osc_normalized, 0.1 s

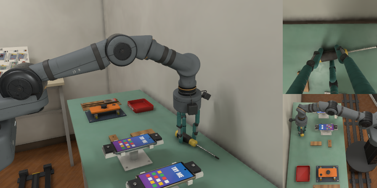R 738 -58 871, 12 9 -99, 61 -79 0, 46. Base. Camera 241 -630 1307, 44 84 -33, 88 -47 -2

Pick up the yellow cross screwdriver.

[-0.032, 0.001, 0.069, 0.055, 0.008, 0.000, 0.49, 0.000, 0.000, 0.000]
